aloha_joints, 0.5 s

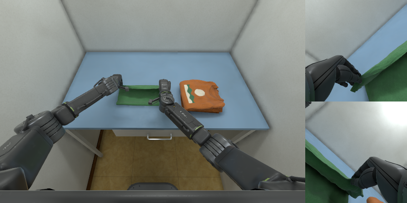R joints 30 5 -44 60 -53 -34 84, 672 -52 891, 62 0 -78, 78 1 62, 0, tips 12 33 105, 14 43 105, 4 40 106, -10 38 102, -23 40 92. L joints 48 28 -65 65 11 -38 60, 682 191 891, 27 0 -96, -96 -1 -27, 0, tips 12 -33 106, 17 -45 106, 4 -44 108, -10 -38 102, -24 -40 92. Torso joints 838. Base. Head 0 54. Camera 128 1 1498, 58 0 -82, 0 -100 0
[0.838, 0.494, -1.136, 1.135, 0.191, -0.664, 1.042, 0.00, 0.012, -0.033, 0.106, 0.017, -0.045, 0.106, 0.004, -0.044, 0.108, -0.010, -0.038, 0.102, -0.024, -0.040, 0.092, 0.530, 0.082, -0.765, 1.045, -0.934, -0.588, 1.474, 0.00, 0.012, 0.033, 0.105, 0.014, 0.043, 0.105, 0.004, 0.040, 0.106, -0.010, 0.038, 0.102, -0.023, 0.040, 0.092, 0.838, 0.000, 0.000, 0.000, 0.000, 0.951]

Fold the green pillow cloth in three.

[0.840, 0.502, -1.168, 1.142, 0.333, -0.720, 0.962, 0.00, 0.014, -0.056, 0.098, 0.016, -0.031, 0.101, 0.004, -0.034, 0.103, -0.010, -0.038, 0.102, -0.023, -0.040, 0.092, 0.471, 0.091, -0.771, 1.064, -1.016, -0.594, 1.543, 0.00, 0.014, 0.050, 0.099, 0.016, 0.031, 0.101, 0.004, 0.034, 0.103, -0.010, 0.038, 0.102, -0.023, 0.040, 0.092, 0.838, 0.000, 0.000, 0.000, 0.000, 0.951]
